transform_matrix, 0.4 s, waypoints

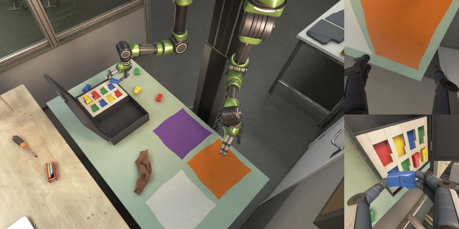R 480 -364 997, 60 -22 -77, 74 -19 64, 52, tips 0 -35 145, 12 34 146, -12 35 146. L 281 427 980, 33 34 -88, -94 6 -33, 126, tips 0 75 145, 12 -74 147, -12 -74 147. Base. Camera 898 581 2084, -39 -39 -83, -74 67 3
right matrix: 0.291 0.744 0.602 0.480 0.956 -0.194 -0.221 -0.364 -0.047 0.640 -0.767 0.997; gripper: 0.052; thumb: 0.000 -0.035 0.145; index: 0.012 0.034 0.146; middle: -0.012 0.035 0.146
left matrix: 0.061 -0.941 0.334 0.281 -0.937 0.061 0.344 0.427 -0.344 -0.334 -0.878 0.980; gripper: 0.126; thumb: 0.000 0.075 0.145; index: 0.012 -0.074 0.147; middle: -0.012 -0.074 0.147
base: 0.000 0.000 0.000

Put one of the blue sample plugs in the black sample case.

right matrix: -0.112 0.791 0.602 0.522 0.944 0.274 -0.184 -0.350 -0.310 0.547 -0.777 1.002; gripper: 0.038; thumb: 0.000 -0.024 0.143; index: 0.012 0.025 0.145; middle: -0.012 0.025 0.145
left matrix: 0.061 -0.941 0.333 0.281 -0.937 0.061 0.345 0.427 -0.345 -0.333 -0.878 0.980
